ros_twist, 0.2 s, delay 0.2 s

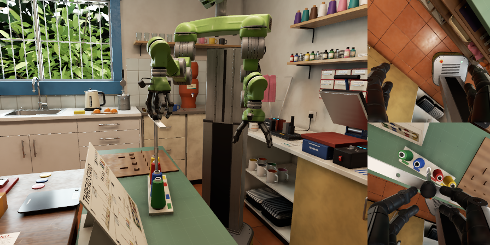R 607 -28 334, 0 0 -100, -34 -94 0, 36, tips 19 -26 147, 18 26 147, -18 26 147, -18 -26 146. L 358 288 207, 0 0 -100, 0 -100 0, 126, tips 18 74 147, 18 -74 147, -18 -74 147, -18 74 147. Base. Camera 1414 523 484, -86 -47 -18, -48 88 1

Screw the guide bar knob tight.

right_twist: {linear: {x: -0.001, y: -0.008, z: -0.003}, angular: {x: 0.00, y: 0.00, z: 0.48}}
right_gripper: {position: 0.036}
right_thumb: {thumb_x: 0.000, thumb_y: 0.000, thumb_z: 0.000}
right_index: {index_x: 0.000, index_y: 0.000, index_z: 0.000}
right_middle: {middle_x: 0.000, middle_y: 0.000, middle_z: 0.000}
right_ring: {ring_x: 0.000, ring_y: 0.000, ring_z: 0.000}
left_twist: {linear: {x: 0.000, y: 0.000, z: 0.000}, angular: {x: 0.00, y: 0.00, z: 0.00}}
left_gripper: {position: 0.126}
left_thumb: {thumb_x: 0.000, thumb_y: 0.000, thumb_z: 0.000}
left_index: {index_x: 0.000, index_y: 0.000, index_z: 0.000}
left_middle: {middle_x: 0.000, middle_y: 0.000, middle_z: 0.000}
left_ring: {ring_x: 0.000, ring_y: 0.000, ring_z: 0.000}
cmd_vel: {linear: {x: 0.000, y: 0.000}, angular: {z: 0.00}}
